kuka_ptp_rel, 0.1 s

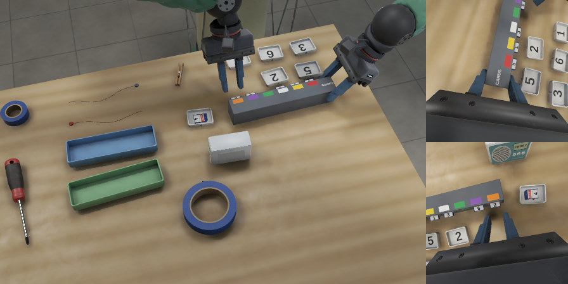R joints 125 49 -123 140 -106 67 87, 585 -157 868, 42 4 -91, 10 -100 0, 27. L joints 108 51 -110 126 -75 44 -17, 625 66 849, 5 -57 -82, -100 -9 0, 44. Torso joints 472. Camera 1322 -334 1779, -54 9 -84, 19 98 -1

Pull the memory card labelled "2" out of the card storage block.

R: PTP_REL {A1 -0.08, A2 -0.02, A3 0.01, A4 -0.13, A5 -0.03, A6 -0.03, A7 -0.09}
L: GRIP(33.5)
